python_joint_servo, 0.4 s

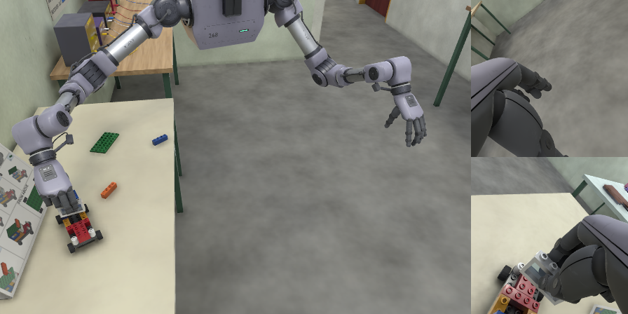R joints 16 61 72 79 -60 -32, 505 -647 125, 7 2 -100, 98 21 8, 0, tips 15 44 124, 21 57 124, 5 53 125, -12 42 56, -28 40 52. L joints 26 26 93 25 -82 1, 592 425 134, 0 0 -100, -100 0 0, 96, tips 15 12 123, 26 -105 124, 5 -106 125, -16 -106 122, -40 -102 103. Torso joints 387. Base. Camera 1315 -492 846, -72 30 -62, 39 92 0
right.servo_j([0.276, 1.058, 1.257, 1.371, -1.055, -0.560])
right.gripper.move(0.000)
right.move_thumb(0.015, 0.044, 0.124)
right.move_index(0.021, 0.057, 0.124)
right.move_middle(0.005, 0.053, 0.125)
right.move_ring(-0.012, 0.042, 0.056)
right.move_little(-0.028, 0.040, 0.052)
left.servo_j([0.451, 0.446, 1.627, 0.442, -1.427, 0.024])
left.gripper.move(0.096)
left.move_thumb(0.015, 0.012, 0.123)
left.move_index(0.026, -0.105, 0.124)
left.move_middle(0.005, -0.106, 0.125)
left.move_ring(-0.016, -0.106, 0.122)
left.move_little(-0.040, -0.102, 0.103)
torso.move(0.387)
base.move(0.000, 0.000, 0.000)

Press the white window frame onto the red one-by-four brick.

right.servo_j([0.316, 1.051, 1.199, 1.433, -1.099, -0.709])
right.move_thumb(0.019, 0.071, 0.110)
right.move_index(0.020, 0.044, 0.119)
right.move_middle(0.005, 0.039, 0.117)
right.move_little(-0.027, 0.040, 0.051)
